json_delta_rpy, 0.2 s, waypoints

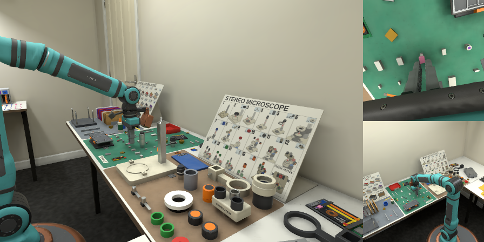R 474 -312 815, 0 0 -100, 68 73 0, 9. Base. Camera -507 -795 1182, 94 22 -24, 23 -97 0

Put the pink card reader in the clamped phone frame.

{"arm": {"position": {"x": -3.0, "y": 39.0, "z": 32.6}, "rotation": {"roll": -0.1, "pitch": 0.0, "yaw": 0.0}, "grip": 0.07}, "base": {"forward": 0.0, "left": -0.3, "turn_left": 0.0}}
